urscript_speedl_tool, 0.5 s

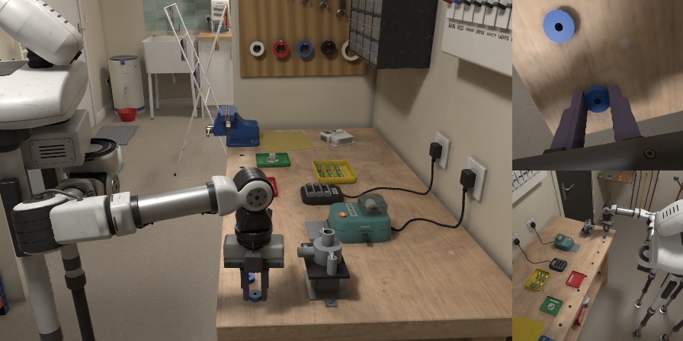R -8 570 749, 1 100 0, 100 -1 -3, 24. Base. Camera 597, 0 38 92, 100 1 0

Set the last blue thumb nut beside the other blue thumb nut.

speedl(in_tool([0.000, -0.001, 0.020, 0.00, 0.00, 0.00]), a=5)
rq_move(168)
set_base([0.000, 0.000, 0.000])
